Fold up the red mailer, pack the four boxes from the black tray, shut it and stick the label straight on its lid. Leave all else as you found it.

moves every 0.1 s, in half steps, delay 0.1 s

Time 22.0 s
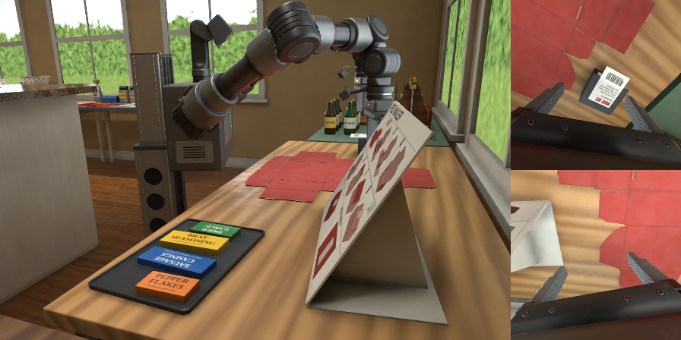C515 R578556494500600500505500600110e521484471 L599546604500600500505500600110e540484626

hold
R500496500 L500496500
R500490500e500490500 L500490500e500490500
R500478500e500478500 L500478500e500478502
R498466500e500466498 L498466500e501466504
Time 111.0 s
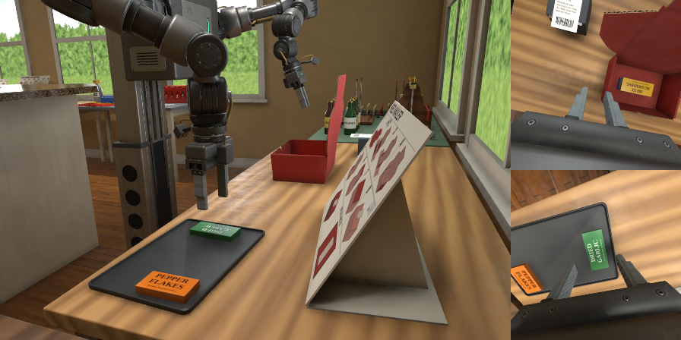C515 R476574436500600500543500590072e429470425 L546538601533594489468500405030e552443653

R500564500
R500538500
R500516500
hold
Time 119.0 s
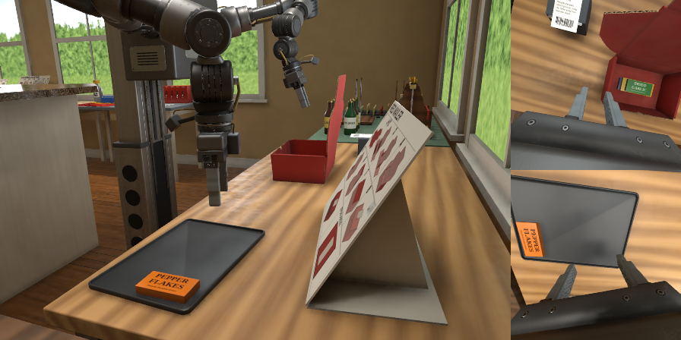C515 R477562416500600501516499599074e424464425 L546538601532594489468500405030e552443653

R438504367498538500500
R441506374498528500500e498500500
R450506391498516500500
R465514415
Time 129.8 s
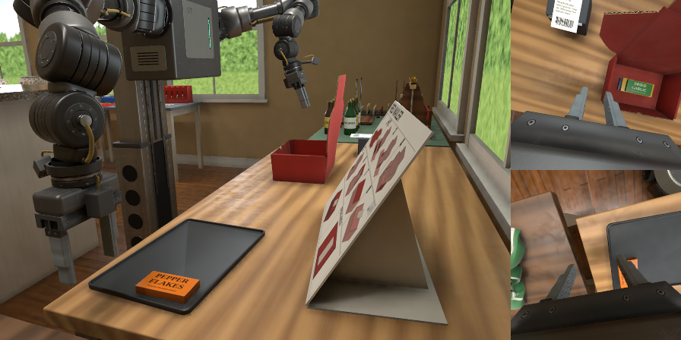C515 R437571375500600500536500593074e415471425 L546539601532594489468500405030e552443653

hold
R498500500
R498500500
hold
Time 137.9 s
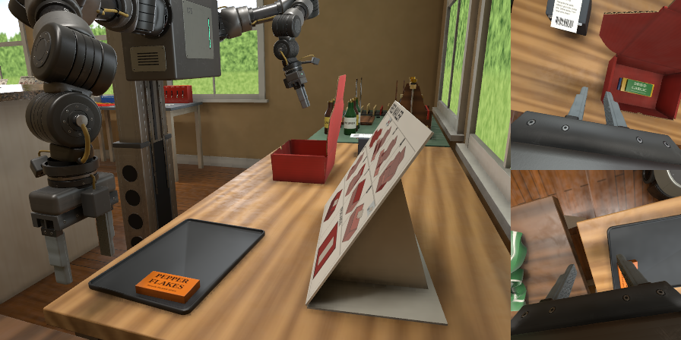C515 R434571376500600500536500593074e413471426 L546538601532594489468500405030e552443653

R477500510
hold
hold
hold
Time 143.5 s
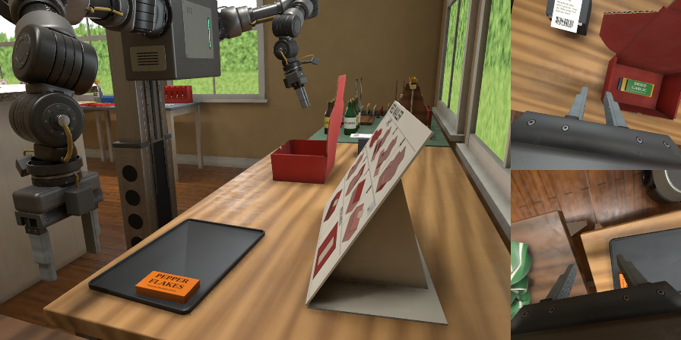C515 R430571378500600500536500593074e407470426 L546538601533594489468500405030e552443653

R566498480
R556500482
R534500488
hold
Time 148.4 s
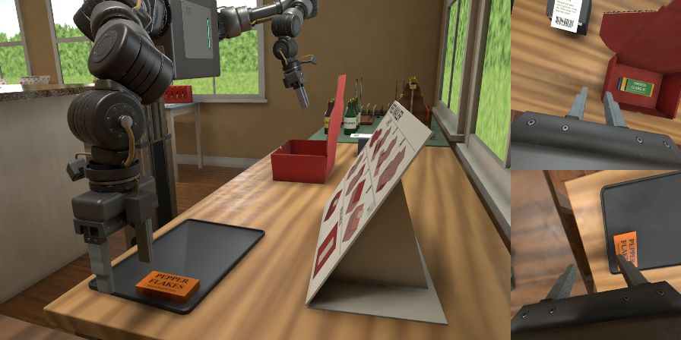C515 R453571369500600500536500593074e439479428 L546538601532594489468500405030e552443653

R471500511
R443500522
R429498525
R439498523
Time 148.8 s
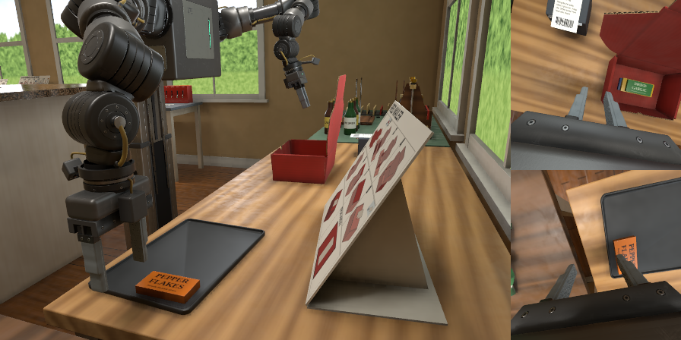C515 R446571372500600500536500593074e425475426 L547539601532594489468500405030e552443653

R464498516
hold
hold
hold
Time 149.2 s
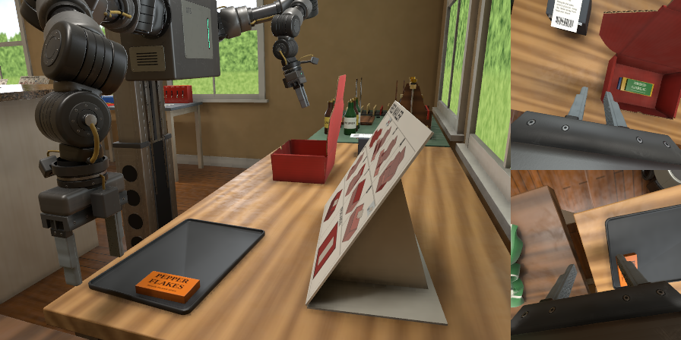C515 R440571374500600500536500593074e418473425 L546538601532594489468500405030e552443653

hold
R521500490
R544500482
R557502480
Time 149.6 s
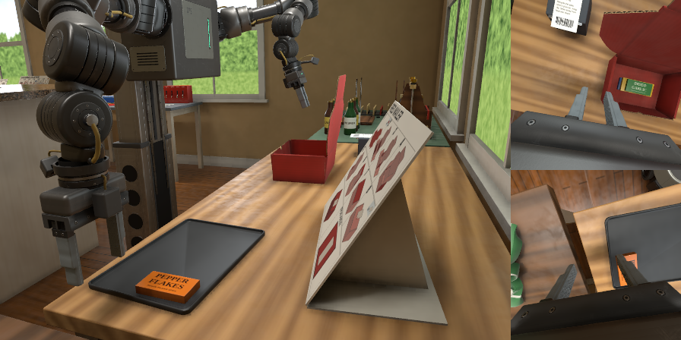C515 R442571373501600500536500593074e424475426 L546538601533594489468500405030e552443653

R550502483e577520509
R530500489
R511498496
hold
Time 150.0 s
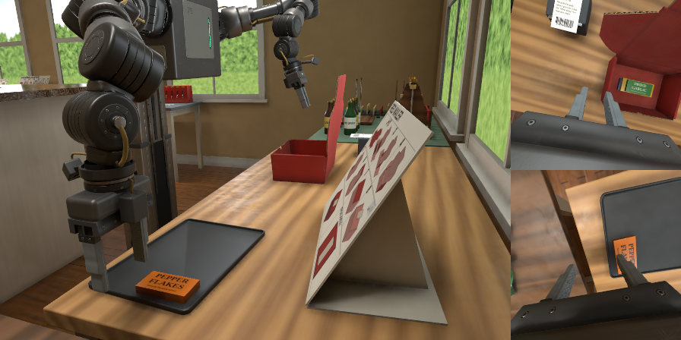C515 R451571370500600500536500593074e435478427 L547539601532594489468500405030e552443653

R498500500
hold
R483500505
R454500518500498500500
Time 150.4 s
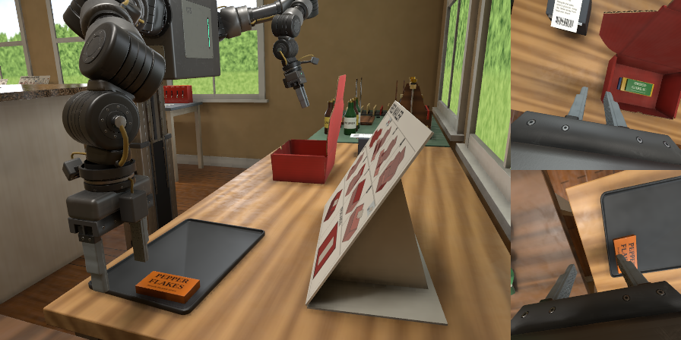C515 R451571370500600500536500593074e433477427 L546538601532594489468500405030e552443653

R431498524
R428498527
R447498520
R475498510
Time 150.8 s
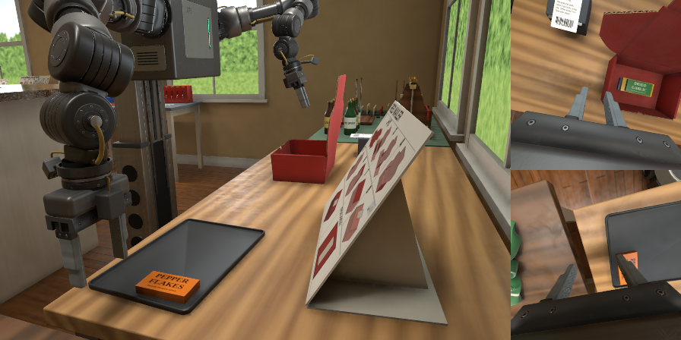C515 R438571375500600500536500593074e415472425 L546538601533594489468500405030e552443653

hold
R502500502
hold
R504500499
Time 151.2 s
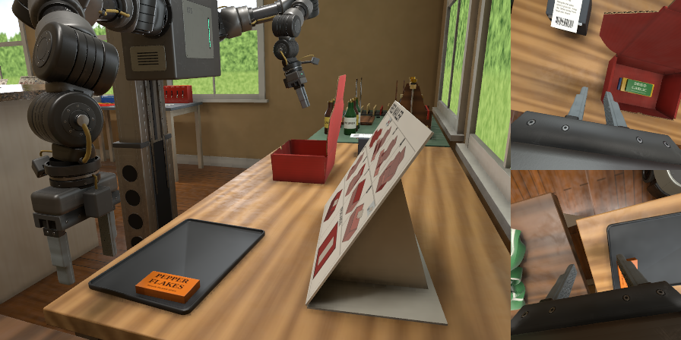C515 R437571375500600500536500593074e414472425 L547539601532594489468500405030e552443653

R525500492
R550500483
R563500479
R558500482
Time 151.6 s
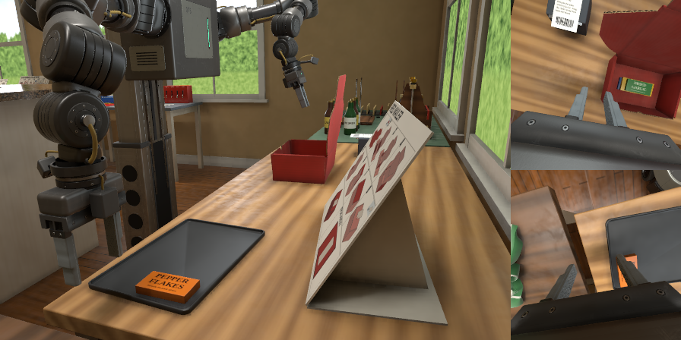C515 R443571373500600500536499593074e424475426 L546538601533594489468500405030e552443653

R534500488
hold
hold
hold
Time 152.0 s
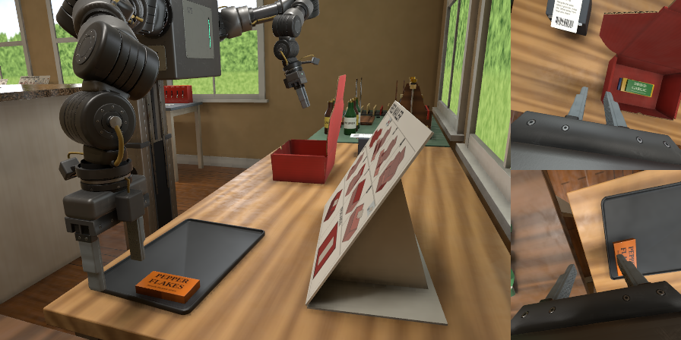C515 R449571371500600500536500593074e431477426 L546538601532594489468500405030e552443653

hold
hold
hold
R502498502
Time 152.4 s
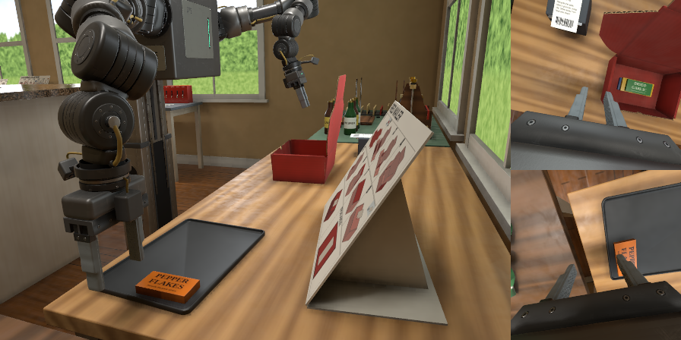C515 R449571371500600500536500593074e431477426 L546538601532594489468500405030e552443653

R502498502
R502500502
hold
hold
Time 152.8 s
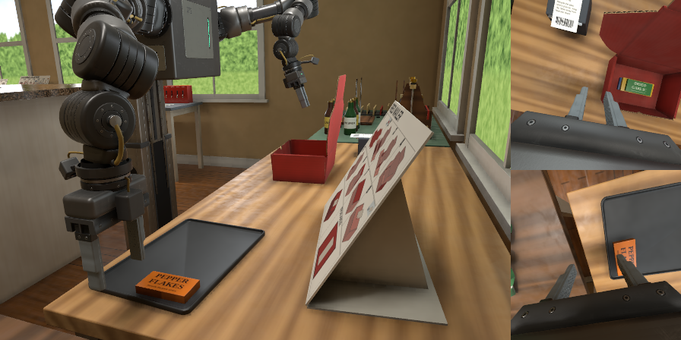C515 R449571371500600500536500593074e431477426 L546538601532594489468500405030e552443653

hold
R466498512
R431498524
R414496529
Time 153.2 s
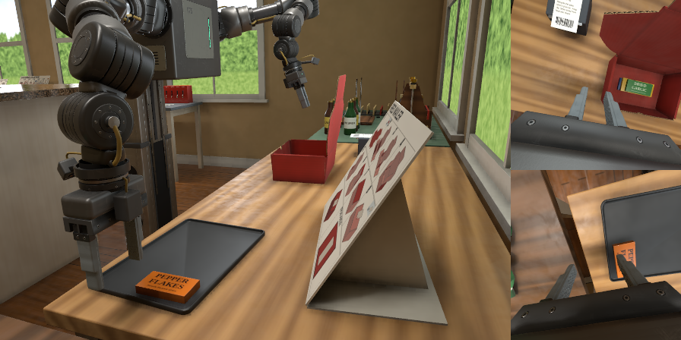C515 R443571373500600500536500593074e422474426 L547539601532594489468500405030e552443653

R428498527
R456498518
hold
hold
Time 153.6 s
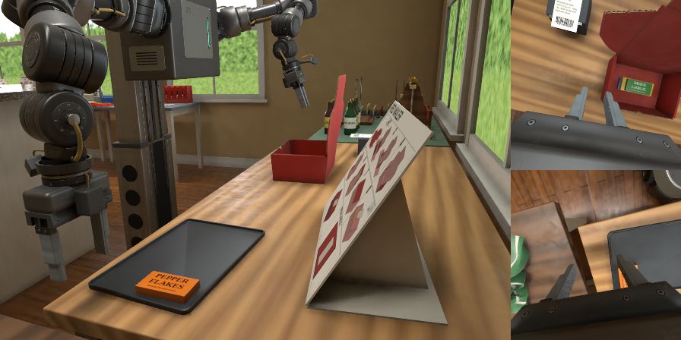C515 R433571377500600500536500593074e410471426 L546538601533594489468500405030e552443653

hold
hold
hold
R498500500
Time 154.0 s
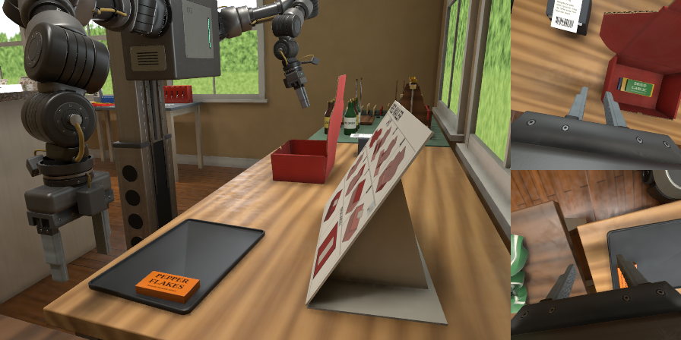C515 R434571377500600500536500593074e410471426 L546538601532594489468500405030e552443653

R498500500
R496500501
hold
hold
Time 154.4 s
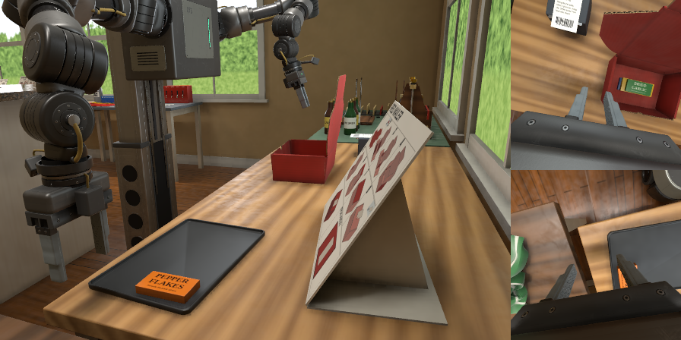C515 R433571377500600500536500593074e409471426 L546538601532594489468500405030e552443653

hold
hold
R529498489
R553498479
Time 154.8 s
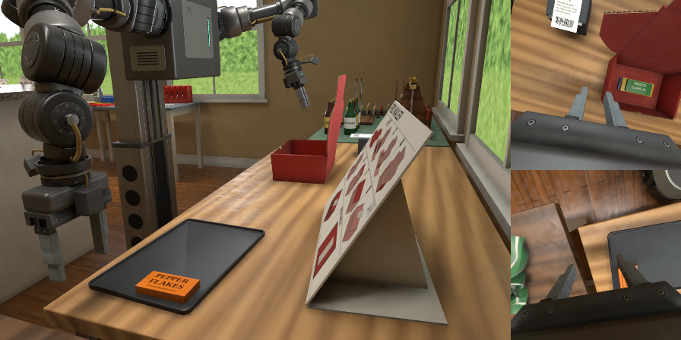C515 R434571376500600500536500593074e411472426 L546538601533594489468500405030e552443653

R567500476
R553502480e573512499
R534500488e547504502
Re517502503
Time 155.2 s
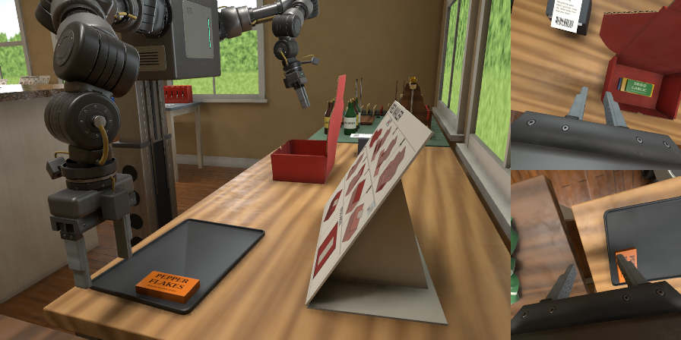C515 R445571372500600501535499594074e425474426 L547539601532594489468500405030e552443653

hold
hold
hold
hold
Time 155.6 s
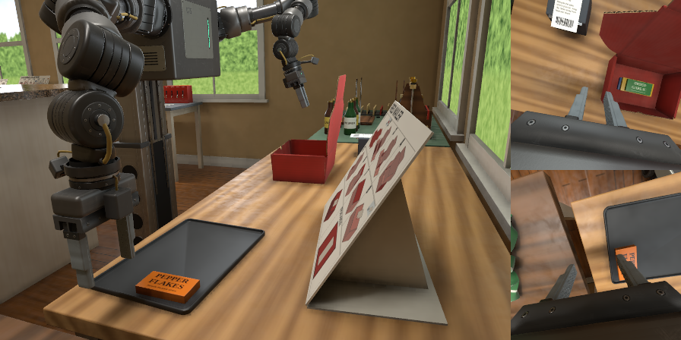C515 R445571372500600500536500593074e425475426 L546538601533594489468500405030e552443653

hold
R502500500
hold
R502502500
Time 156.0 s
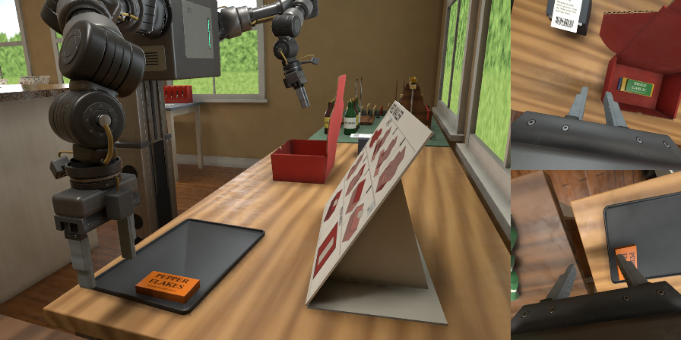C515 R445571372500600500536500593074e426475426 L546538601532594489468500405030e552443653

hold
hold
hold
R468498514
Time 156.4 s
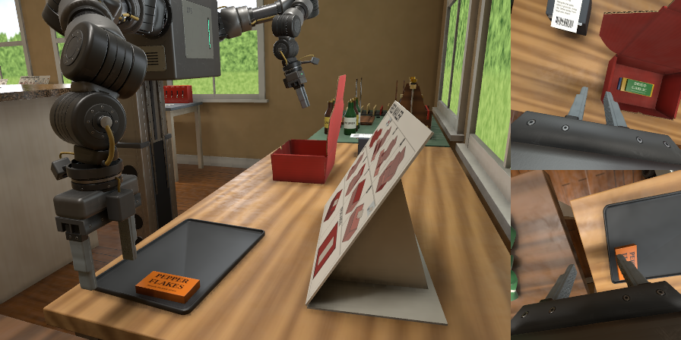C515 R446571372500600500536500593074e426475426 L546538601532594489468500405030e552443653

R437498525
R420496530
R433496526
R460498515
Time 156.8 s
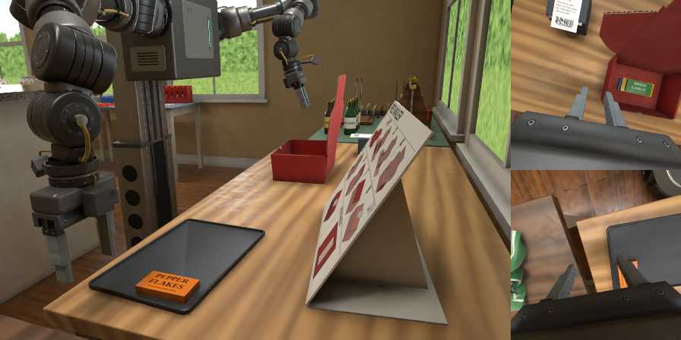C515 R433571377500600500536500593074e409471426 L546538601533594489468500405030e552443653

hold
hold
hold
hold
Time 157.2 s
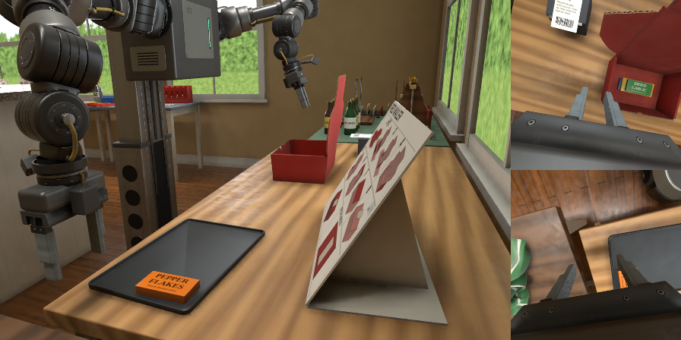C515 R431571378500600500536500593074e407470426 L547539601532594489468500405030e552443653

hold
hold
R498498500
hold
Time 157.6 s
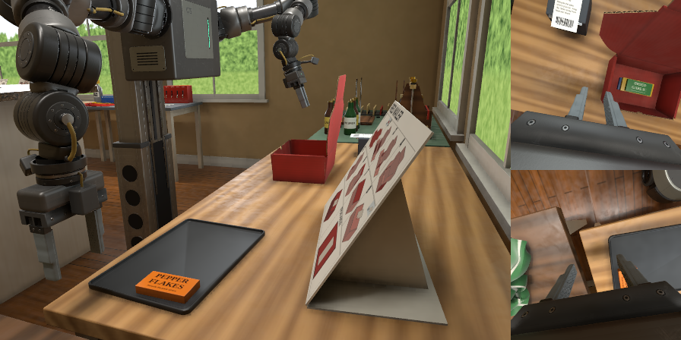C515 R431571378500600500536500593074e407470426 L546538601532594489468500405030e552443653

hold
hold
R525500492
R551502481
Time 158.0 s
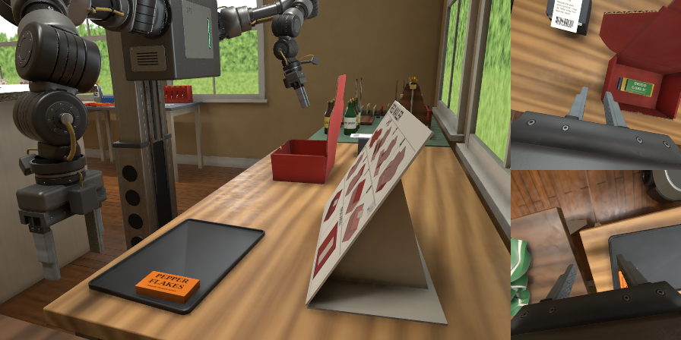C515 R432571377500600500536500593074e408471426 L546538601533594489468500405030e552443653

R565502478
R555502480
R534500488
hold
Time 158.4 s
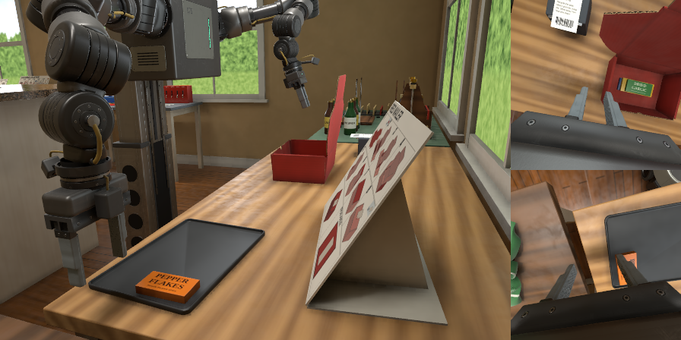C515 R443571373500600501536499593074e422474425 L547539601532594489468500405030e552443653

hold
hold
hold
hold
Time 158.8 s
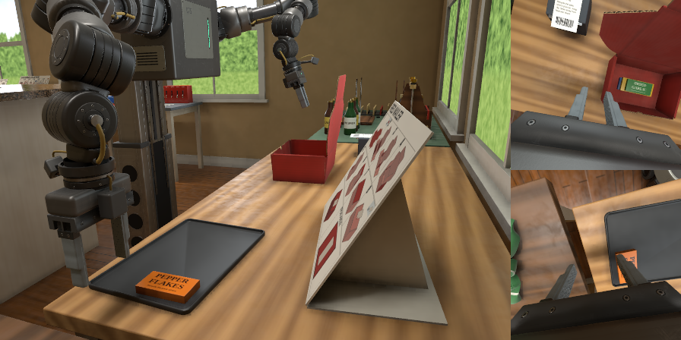C515 R443571373500600500536500593074e422475425 L546538601533594489468500405030e552443653

hold
R502500500
hold
hold
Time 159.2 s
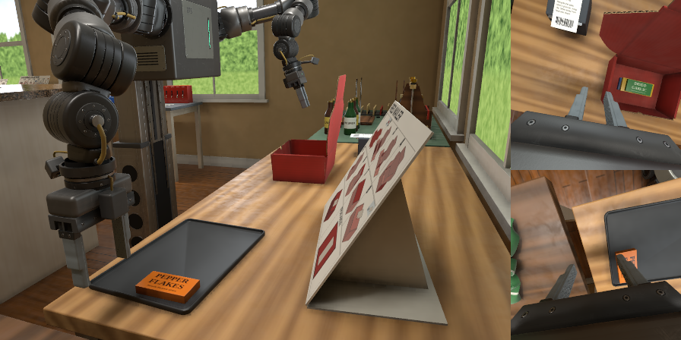C515 R443571373500600500536500593074e422475426 L546538601532594489468500405030e552443653

hold
R471500511
R443500522
R428498527
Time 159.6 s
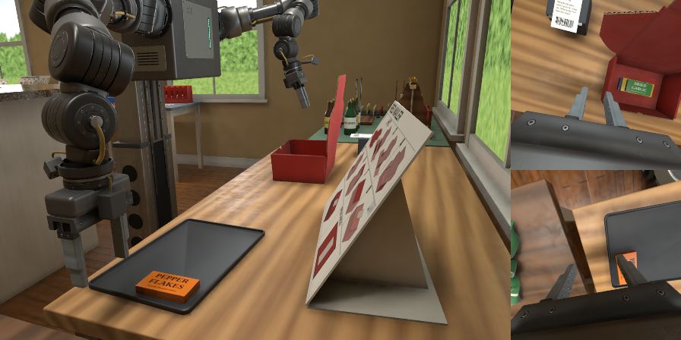C515 R438571375500600500536500593074e415473426 L547539601532594489468500405030e552443653

R439498525
R464498514
hold
R500500500
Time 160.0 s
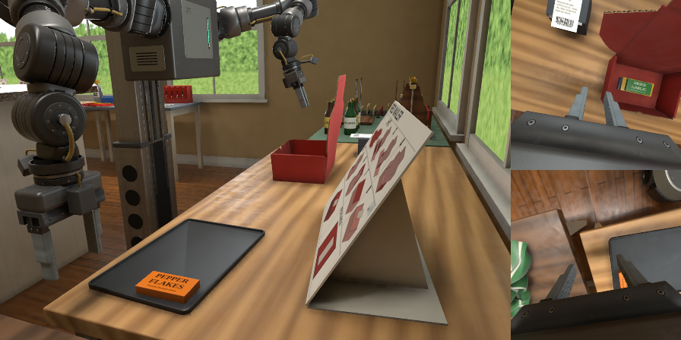C515 R430571378500600500536500593074e406470426 L546538601533594489468500405030e552443653

hold
hold
hold
hold
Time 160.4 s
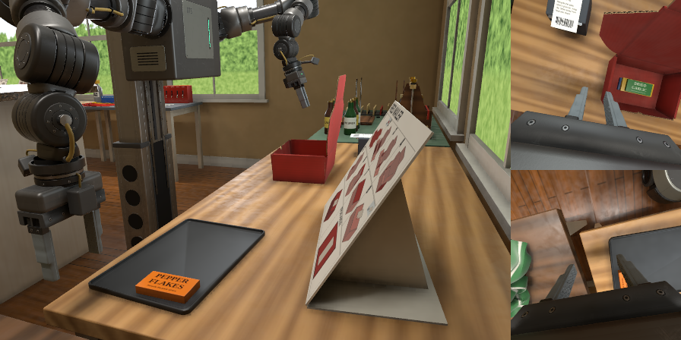C515 R430571378500600500536500593074e406470426 L546538601532594489468500405030e552443653

R498500500
hold
hold
hold
R525498492
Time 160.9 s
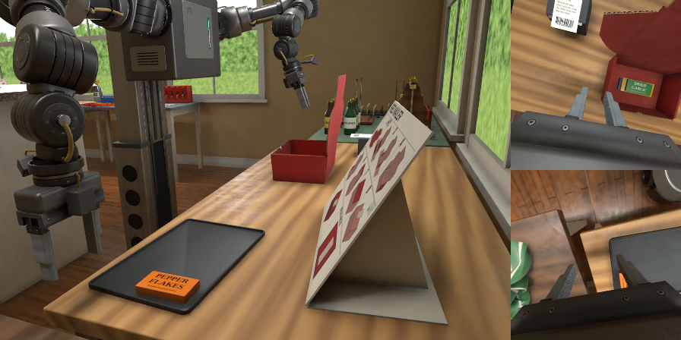C515 R430571378500600500536500593074e406470426 L546538601532594489468500405030e552443653

R551498481
R567498478
R557500480e569510498
R532500488e543502501
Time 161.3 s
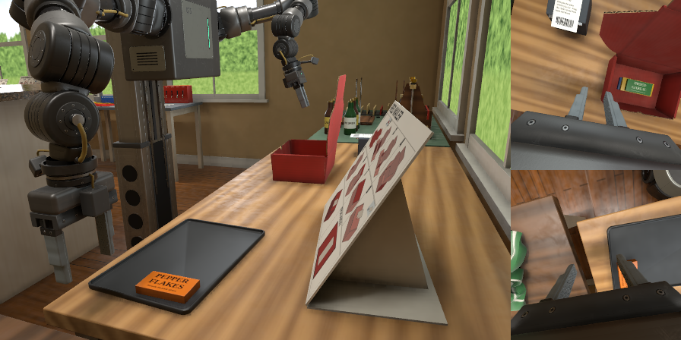C515 R439571375500600501536499593074e418473425 L546538601532594489468500405030e552443653

Re516500501
R498498500
hold
hold
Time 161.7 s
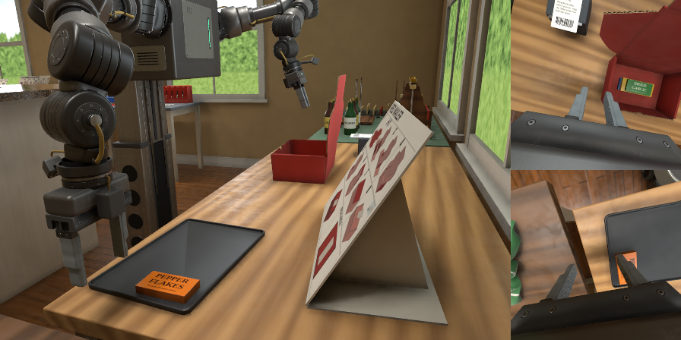C515 R441571374500600500536500593074e420473425 L546538601533594489468500405030e552443653

hold
hold
R502500502
hold
